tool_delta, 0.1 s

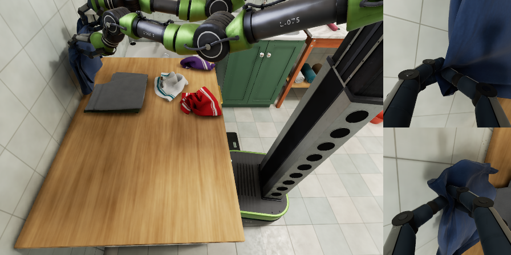R -440 398 874, -75 66 5, 65 72 25, 2, tips 0 -6 142, 12 7 149, -12 19 144. L -427 413 704, -97 24 11, 25 96 14, 0, tips 0 0 142, 12 -11 151, -12 -19 144. Base. Camera 1564, 3 78 62, 100 -3 0

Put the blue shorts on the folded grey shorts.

R494519518500500500498t500514492i500475487m500497499 L496525507500500500500t500485492i500529485m500503499 B500500500
